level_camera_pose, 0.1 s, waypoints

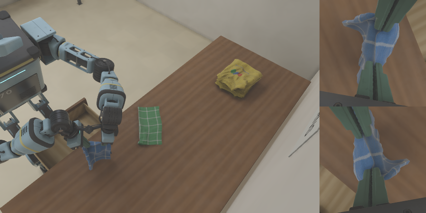R -294 956 507, 29 96 5, 17 0 -98, 2. L -221 957 520, -29 95 -5, -19 0 98, 3. Base. Camera 1903, 3 79 61, 100 -4 0
R427739377529596505517500402002 L445739380471595495481500598003 B500500500

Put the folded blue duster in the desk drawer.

R425738377529596506520500402002 L444738381471595494478500598002 B501499500
